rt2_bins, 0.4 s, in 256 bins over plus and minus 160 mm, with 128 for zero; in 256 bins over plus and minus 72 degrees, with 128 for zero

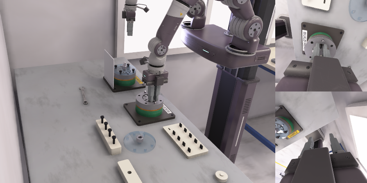R 348 -379 1053, 0 0 -100, -33 -94 0, 56. L 463 167 938, 1 1 -100, 100 -1 1, 14. Base. Camera 978 1084 1527, -38 -79 -47, -91 41 6

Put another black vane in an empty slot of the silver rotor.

0 128 127 128 128 128 128 103 106 174 139 128 128 128 218 128 128 128
